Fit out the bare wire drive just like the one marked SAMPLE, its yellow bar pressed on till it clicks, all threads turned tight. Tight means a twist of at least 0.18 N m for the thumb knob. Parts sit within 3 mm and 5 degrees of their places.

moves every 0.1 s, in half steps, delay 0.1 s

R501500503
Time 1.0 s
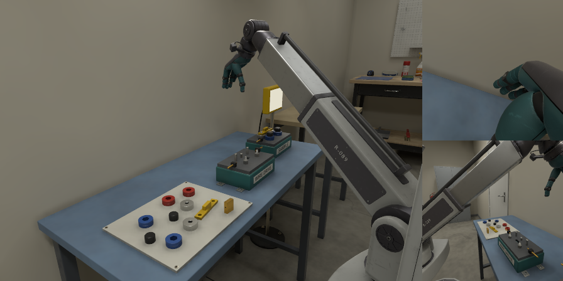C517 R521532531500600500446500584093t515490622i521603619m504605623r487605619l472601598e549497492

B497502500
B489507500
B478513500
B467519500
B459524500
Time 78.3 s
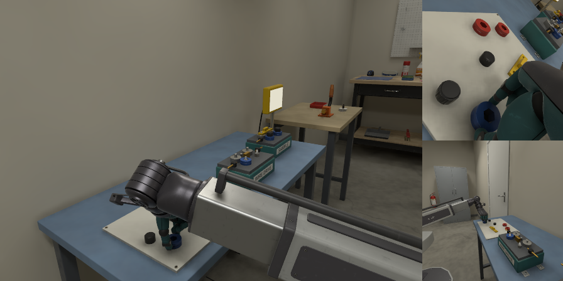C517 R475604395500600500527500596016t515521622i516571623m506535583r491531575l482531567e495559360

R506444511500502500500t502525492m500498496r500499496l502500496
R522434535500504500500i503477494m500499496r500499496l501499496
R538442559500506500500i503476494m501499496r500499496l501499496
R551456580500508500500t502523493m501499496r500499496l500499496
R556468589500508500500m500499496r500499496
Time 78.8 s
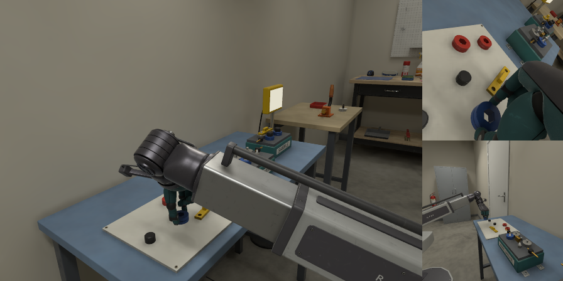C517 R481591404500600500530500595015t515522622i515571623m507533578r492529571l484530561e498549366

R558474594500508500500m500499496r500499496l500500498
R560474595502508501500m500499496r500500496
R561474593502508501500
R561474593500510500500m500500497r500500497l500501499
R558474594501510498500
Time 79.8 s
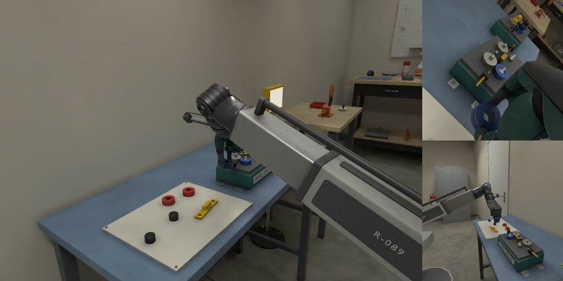C517 R511577453500600499544501590015t515522622i515571623m507533570r492529564l483531556e519536408

R562488595502508501500
R562492595502508501500
R560494595501508498500
R560496595501510498500
R558496594502508501500
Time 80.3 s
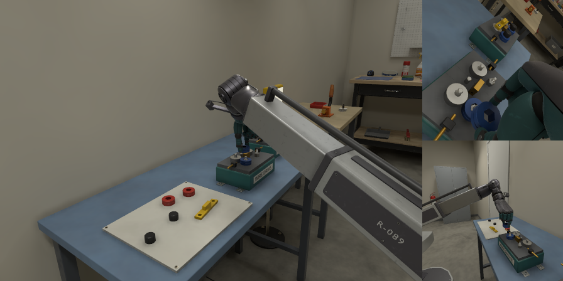C517 R527574478500600499551501586015t515522622i515571623m507533570r492529564l483531556e530533431

R554498588502508501500
R548506577
R539516562503506499500
R525528539t501524492r500500498
R510534517
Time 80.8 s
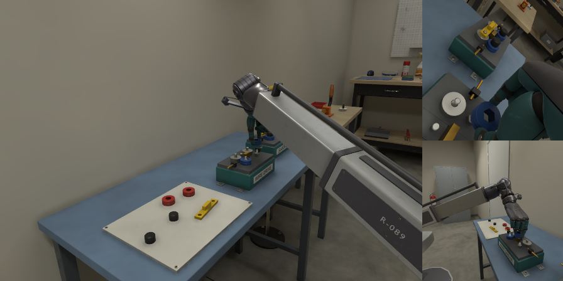C517 R540576498500600500556500583015t515522622i515571623m507533570r492529564l483531556e539533452

R502524505500502500500
hold
R500500500
hold
hold
hold
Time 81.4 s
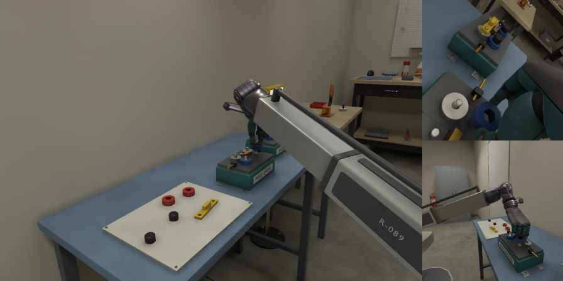C517 R540581499500600500557500582015t515522622i515571623m507533570r492529564l483531556e540538453

R500500500
hold
R500500500
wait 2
R502502501
R501508503500498500500
R501514503
R501520503
R502518501
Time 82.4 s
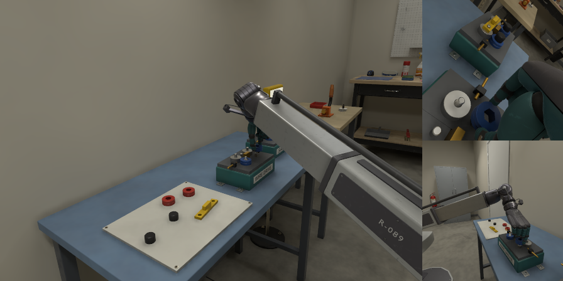C517 R541583499500600500556500583015t515522622i515571623m507533570r492529564l483531556e540539453

R500512500
R500508500
R500510500
R502512501
R500512500
